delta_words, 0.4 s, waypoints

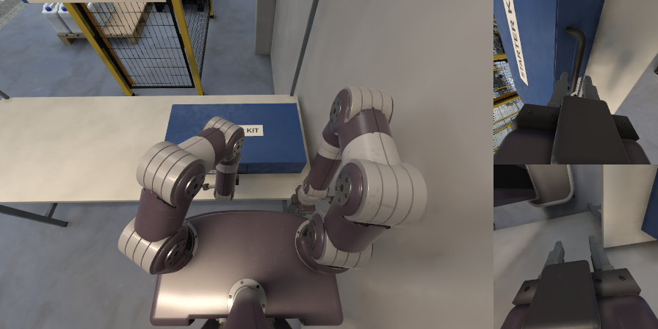R 208 781 217, 0 100 -1, -1 1 100, 50. L -79 831 389, 1 75 66, 0 66 -75, 31. Base. Head 0 62. Camera 1747, 0 88 47, 100 0 0

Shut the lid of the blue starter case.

R right 0 L left 11 up 31 near 18 tipnear 8 tipright 1 open 16 B500500500
